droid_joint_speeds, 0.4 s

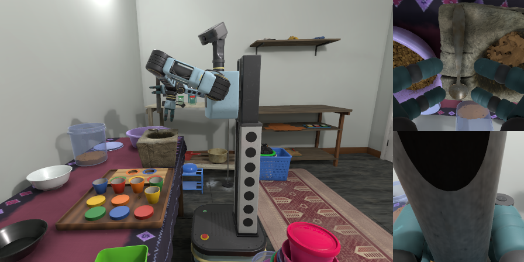R joints -42 70 48 133 48 -18 123, 525 -322 1076, 95 31 -5, 31 -95 0, 0, tips 19 12 115, 19 -17 84, -19 -20 80, -19 10 103. L joints 115 1 -105 105 101 -73 22, 355 -76 890, 17 3 -99, -20 98 -1, 28, tips 19 22 109, 19 -22 109, -19 -22 109, -19 22 109. Torso joints 604. Base. Camera 118 1118 1106, 5 -97 -22, -100 -5 -2

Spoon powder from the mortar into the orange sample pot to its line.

[0.00, 0.00, 0.00, 0.00, 0.00, 0.00, 0.00, 1.00, 0.000, 0.000, 0.000, 0.000, 0.000, 0.000, 0.000, 0.000, 0.000, 0.000, 0.000, 0.000, -0.11, -0.09, -0.13, 0.02, -0.13, 0.12, 0.15, 0.80, 0.000, -0.005, -0.001, 0.000, 0.008, -0.003, 0.000, 0.009, -0.004, 0.000, -0.009, -0.002, 0.000, 0.000, 0.000, 0.000]
